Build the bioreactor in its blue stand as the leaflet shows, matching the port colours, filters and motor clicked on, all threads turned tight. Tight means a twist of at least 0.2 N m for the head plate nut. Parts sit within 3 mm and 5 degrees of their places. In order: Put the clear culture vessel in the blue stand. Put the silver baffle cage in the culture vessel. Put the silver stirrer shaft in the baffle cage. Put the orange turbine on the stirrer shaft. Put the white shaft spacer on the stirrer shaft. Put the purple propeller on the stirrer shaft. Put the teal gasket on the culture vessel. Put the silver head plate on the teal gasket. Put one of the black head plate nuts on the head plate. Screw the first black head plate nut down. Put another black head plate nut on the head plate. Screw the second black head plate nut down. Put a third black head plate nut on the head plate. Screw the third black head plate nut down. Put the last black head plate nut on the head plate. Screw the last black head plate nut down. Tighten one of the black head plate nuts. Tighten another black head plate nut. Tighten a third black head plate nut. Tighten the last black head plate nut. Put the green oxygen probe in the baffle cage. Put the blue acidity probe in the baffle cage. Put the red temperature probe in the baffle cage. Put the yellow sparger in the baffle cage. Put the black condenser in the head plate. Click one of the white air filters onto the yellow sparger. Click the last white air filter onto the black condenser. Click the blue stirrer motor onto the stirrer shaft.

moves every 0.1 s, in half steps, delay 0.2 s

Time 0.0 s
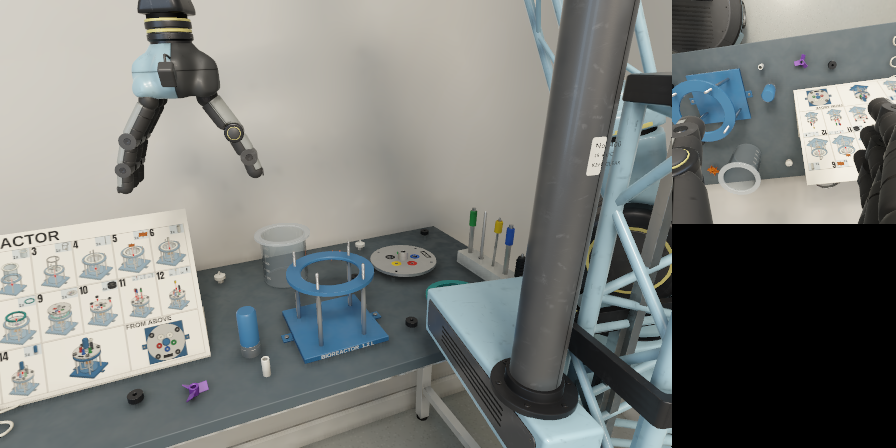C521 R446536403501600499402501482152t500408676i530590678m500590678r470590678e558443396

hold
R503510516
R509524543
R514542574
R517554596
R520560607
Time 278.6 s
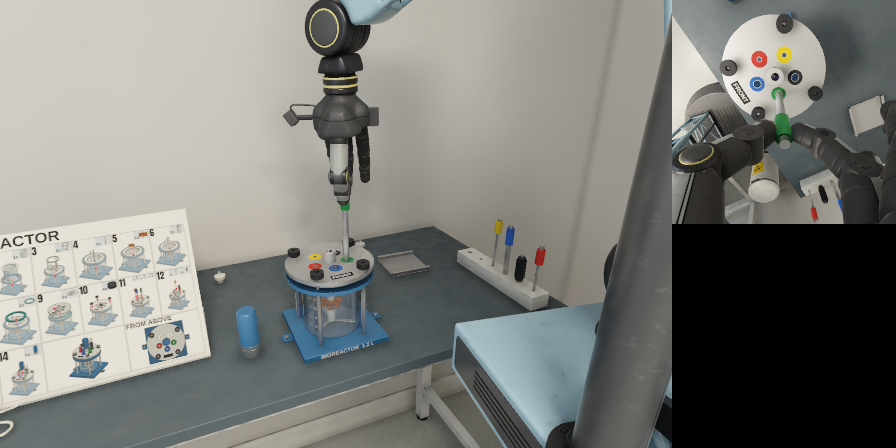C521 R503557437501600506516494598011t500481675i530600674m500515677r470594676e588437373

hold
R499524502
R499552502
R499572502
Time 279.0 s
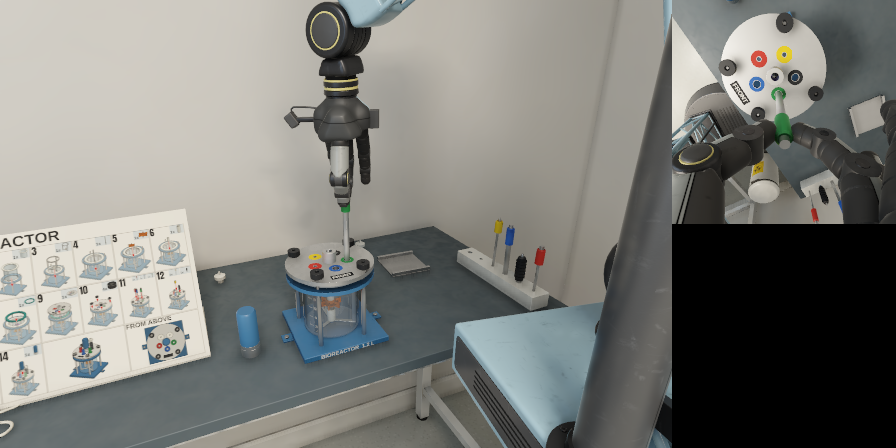C521 R503558437501600506516494598011t500481675i530600674m500515677r470594676e588437373

R500574500
R501574498e481512544
R500572500
R500556500
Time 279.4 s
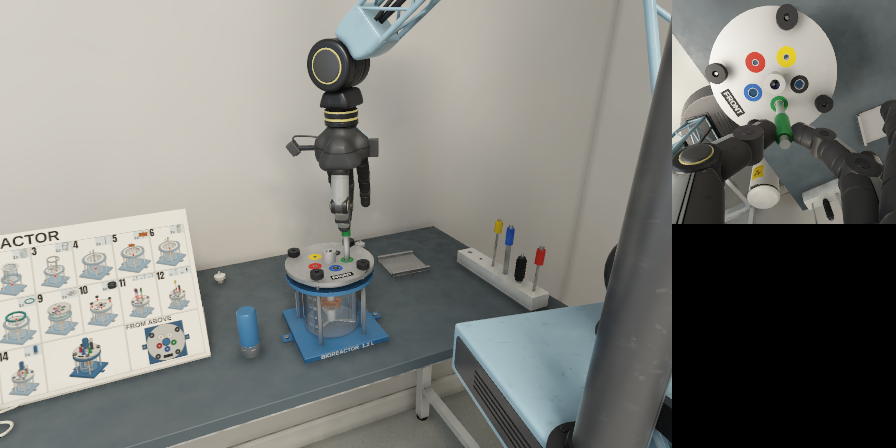C521 R503572437501600506516494598011t500481675i530600674m500516677r470594676e584439379

R501538498
R501518498
hold
hold
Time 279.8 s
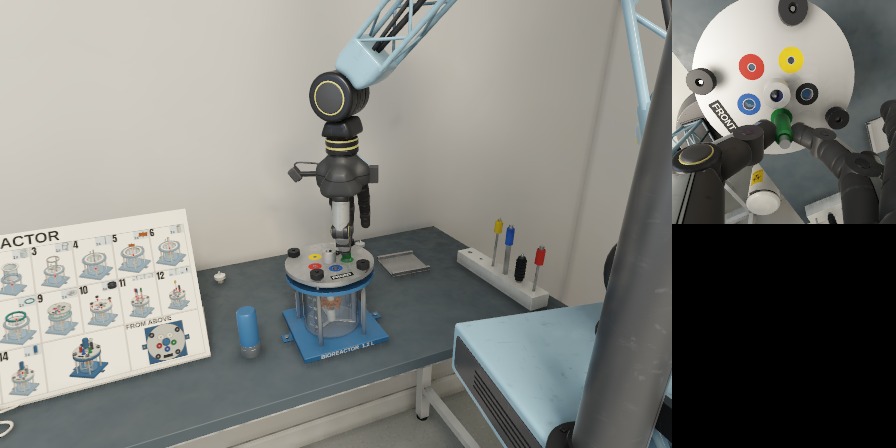C521 R503583437501600506516494598011t500481675i530600674m500515677r470594676e581441386

R500498500
hold
Rt500512495i500499500m500480491
Rt500501500i500499500m500498500
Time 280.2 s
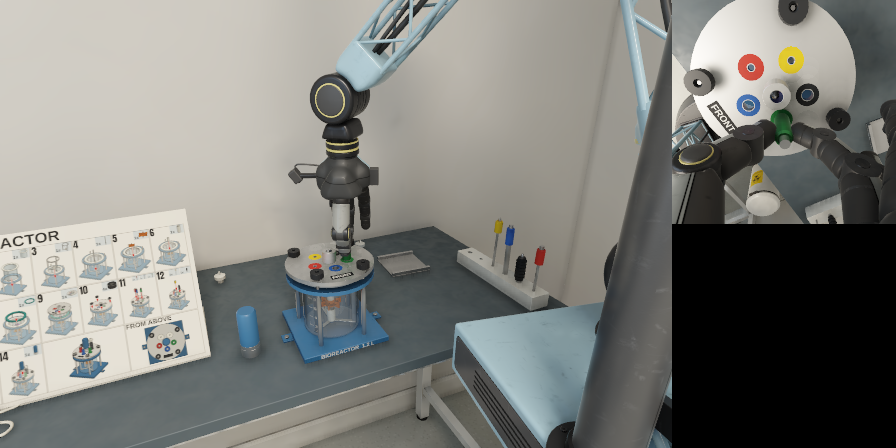C521 R503583437501600506516494598011t500481675i530600674m500515677r470594676e580441387

Rt500499500i500501500m500501500
Ri500501500
Rt500499499m500500499
Rm500500499
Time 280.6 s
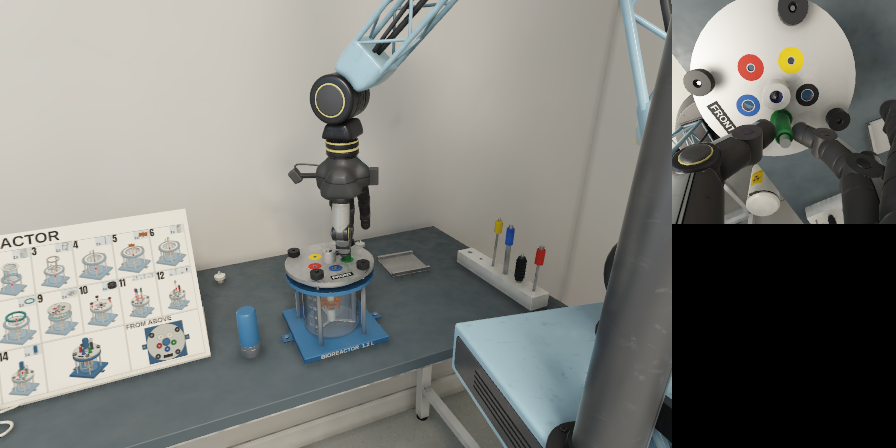C521 R503583437501600506516494598015t500480675i530601674m500518678r470594676e580441387

Rt500496499m500503499
Rt500495500m500504500
Rt500496500m500503500
Rt500498501i500511493m500503501r500514493
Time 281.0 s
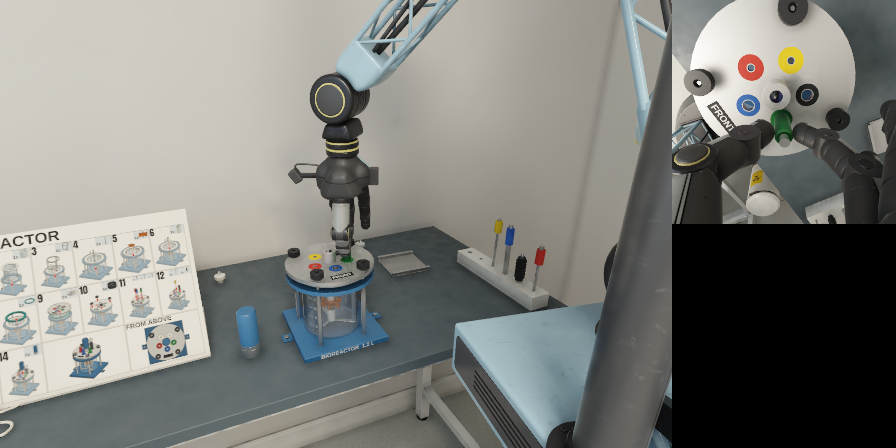C521 R503583437501600506516494598018t500478675i530600674m500519677r470594676e580441387

Ri500517488r500517491
Ri500518488r500517490
Ri500514490m500501500r500516489
Ri500509493r500514490
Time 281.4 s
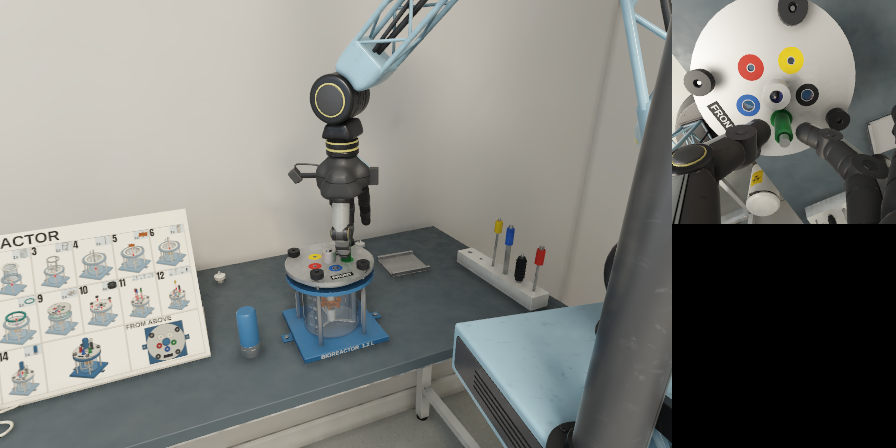C521 R503583437501600506516494598025t500474675i530611667m500522678r470607670e580441387

Ri500505496m500501500r500511492
R500488500t500497500i500503497m500504500r500506495
R500462500i500502498
R513440504500494500500r500501499
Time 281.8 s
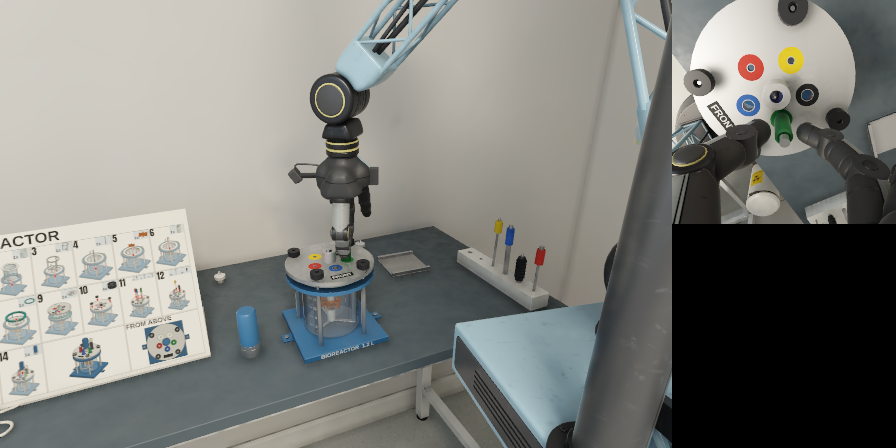C521 R503583437501600506516494598025t500474676i530623659m500523678r470623659e580441387

R541434516500484500500i500504496m500501500r500503497
R573450528500472500500
R597478538498462499500r500503497
R608500542498456499500i500504496r500503497
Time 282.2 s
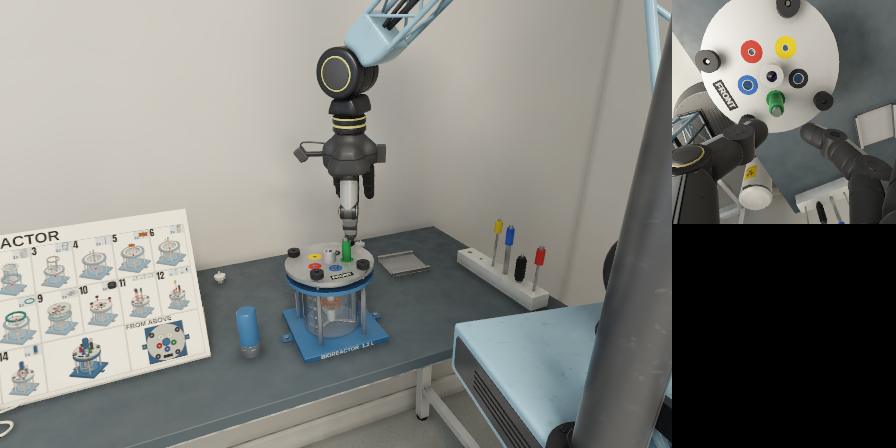C521 R508572439500600506509494599031t500472676i530622659m500527678r470622659e585439380

R612510543499454497500
R612510543501454498500
R612512543501454498500
R612514543500456500500
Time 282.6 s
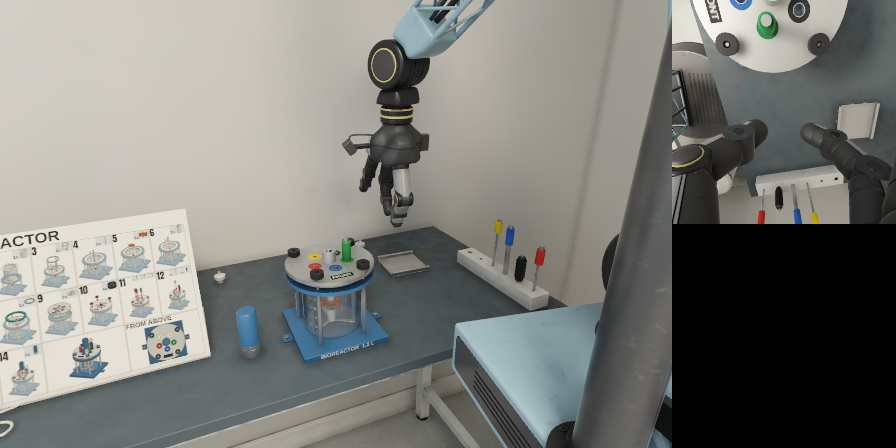C521 R530572447498600505478495597032t500472676i530622660m500527678r470622659e593437372

R610514542501456498500
R612514545501454498500
R613514546501452498500
R616514544501452498500
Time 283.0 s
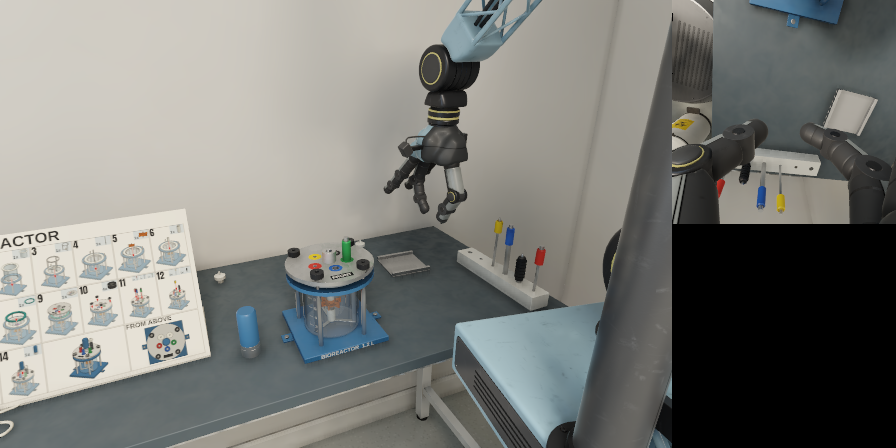C521 R553574456496600504449494586032t500472676i530622660m500527678r470622659e597436369

R616514544501452498500
R616514544501452498500
R617516547501452498500
R614514544501454496500
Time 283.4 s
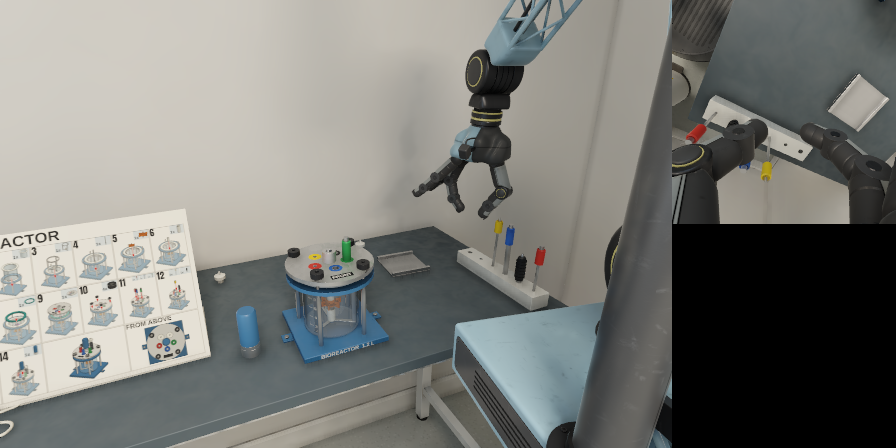C521 R576577465494600503423494563032t500472676i530622660m500527678r470622659e600437373

R593512537501462496500
R569508527501472498500
R537504514501484498500
R515502505
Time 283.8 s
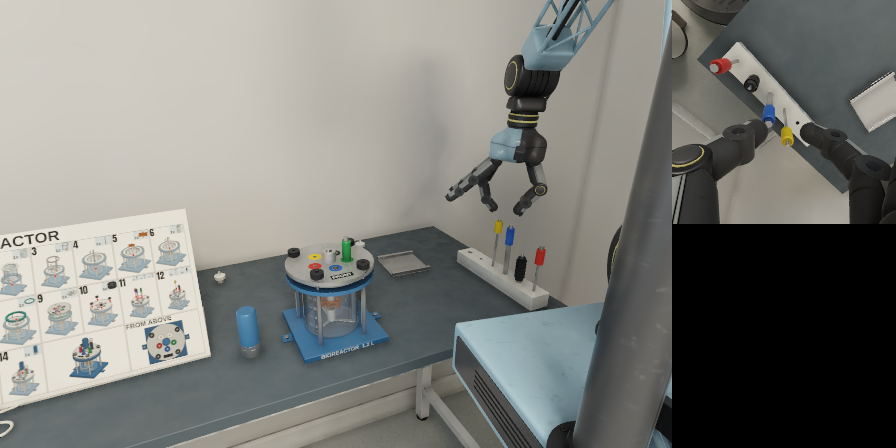C521 R597580473494600501408494538032t500472676i530622660m500527678r470622659e604438381

hold
hold
R501522498
R501544498
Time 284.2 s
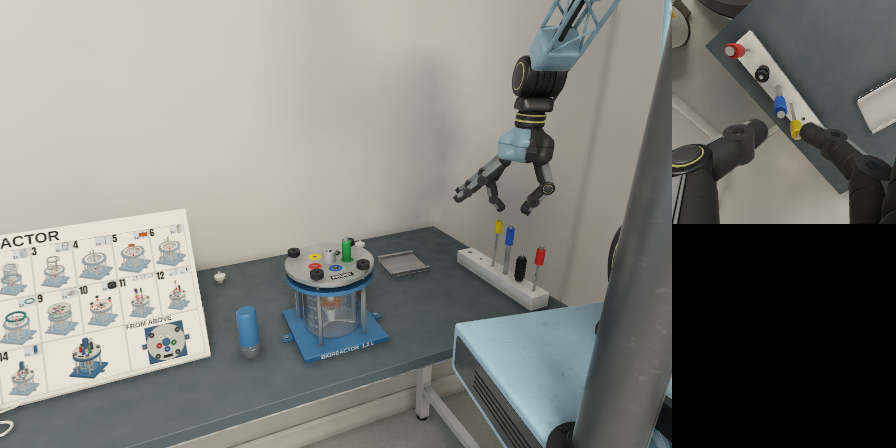C521 R600580475494600501406494533032t500472676i530622660m500527678r470622659e605439383

R500560500
R500558500
R498548499
R498534499
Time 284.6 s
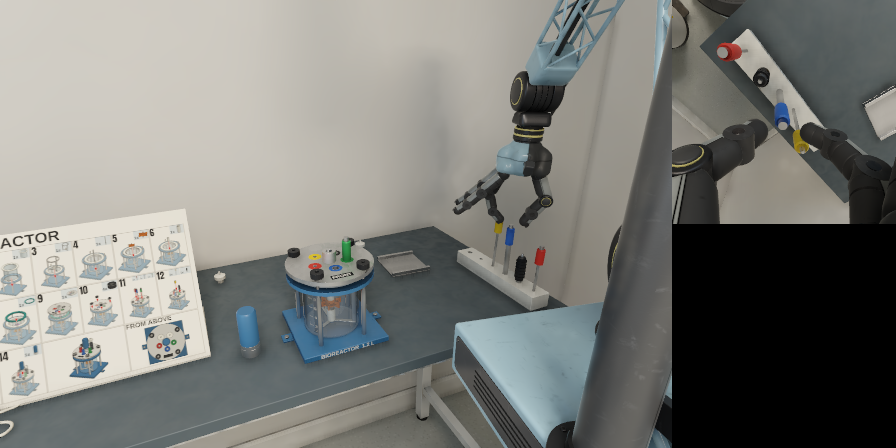C521 R600589474494600501406494534032t500472676i530622660m500527678r470622659e606440389

R500518500
hold
hold
hold
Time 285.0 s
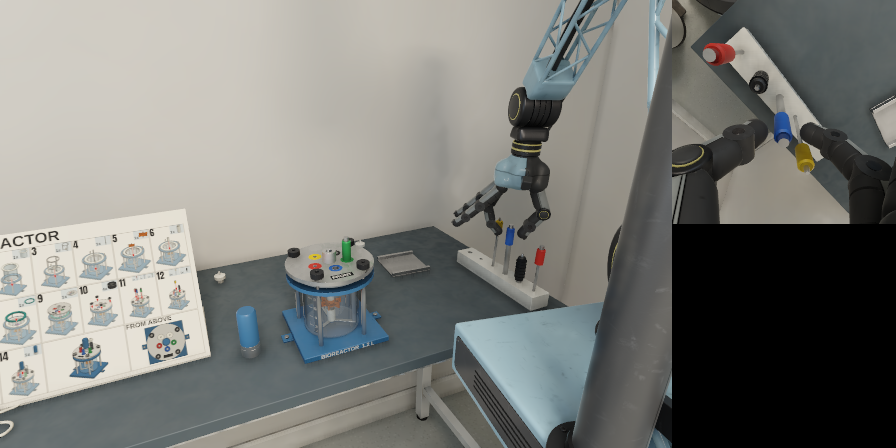C521 R600596474494600501406494534032t500472676i530622660m500527678r470622659e607442394

Rt500503500i500503497m500496500r500503498
Rt500504500m500495500
Rt500504500m500495500
Rt500504500m500495500
Rt500504500m500495500
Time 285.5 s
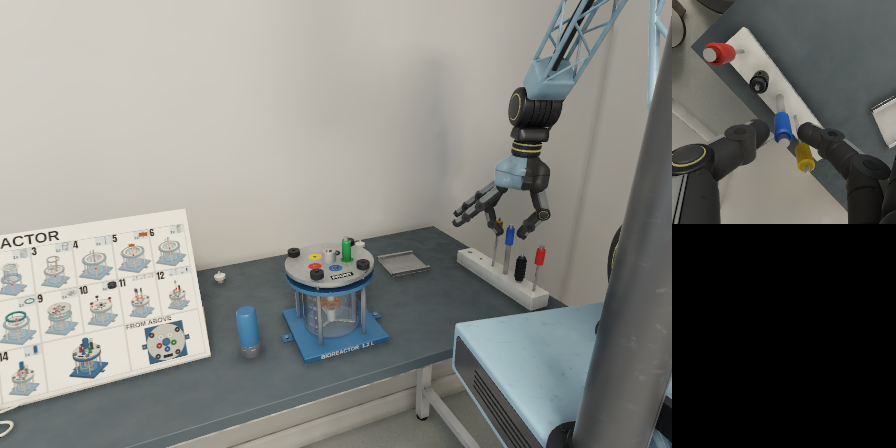C521 R600596474494600501406494534026t500474676i530621660m500523678r470624658e607442394

Rt500504500m500495500
Rt500504500m500495500
Rt500504500m500495500
Rt500503499i500503497m500494498r500500501
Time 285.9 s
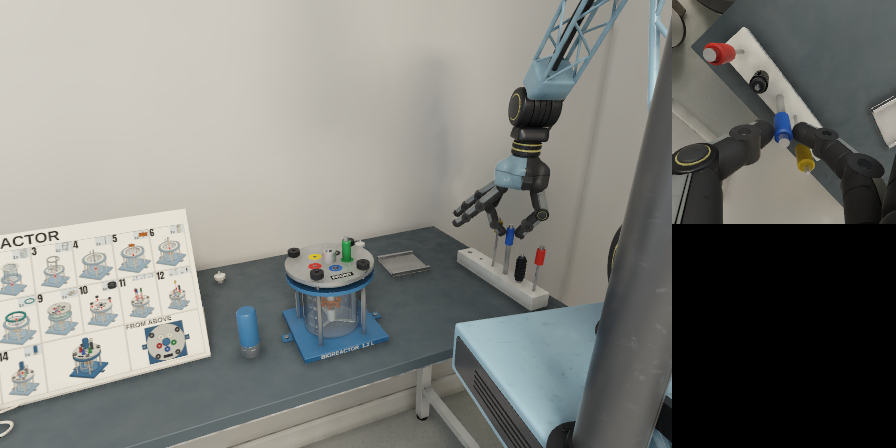C521 R600596474494600501406494534017t500478676i530621660m500518678r470625657e607442394

Rt500511495i500500499m500481491r500494505
Rt500519491i500497503m500469483r500493506
Rt500522490i500494505m500466482r500490508
Rt500522490i500494505r500493505
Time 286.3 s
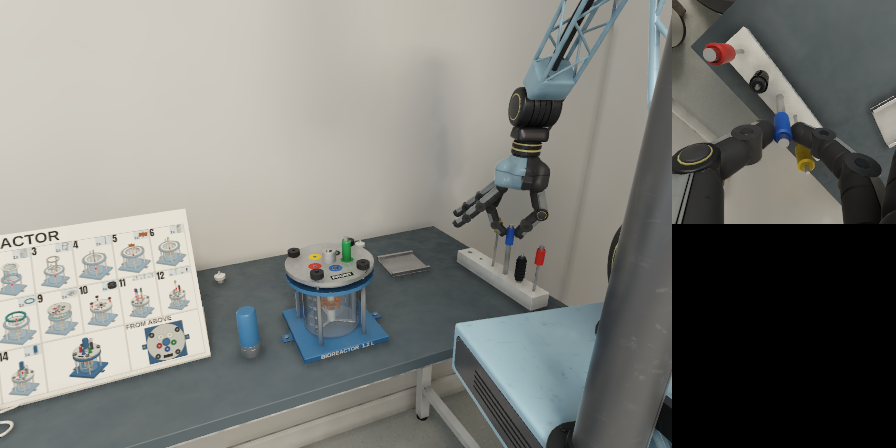C521 R600596474494600501406494534012t500480675i530619662m500515678r470621660e607442394

Ri500493505r500496503
Ri500494504r500498501
Ri500496503
Ri500495503r500501499
